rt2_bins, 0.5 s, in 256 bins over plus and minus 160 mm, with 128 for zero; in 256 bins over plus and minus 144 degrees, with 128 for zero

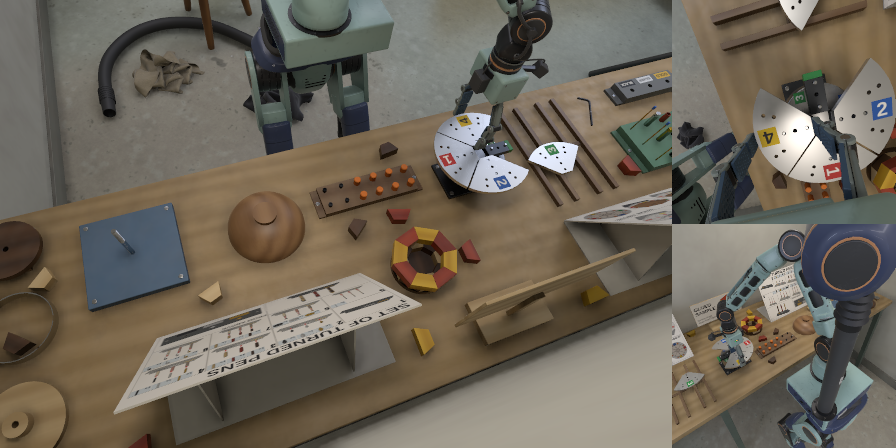R 385 247 932, 1 1 -100, 100 0 1, 91. Base. Camera 855 -318 1662, -40 22 -89, 34 94 8

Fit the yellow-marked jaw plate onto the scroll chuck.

0 128 128 129 128 128 128 62 128 128 128
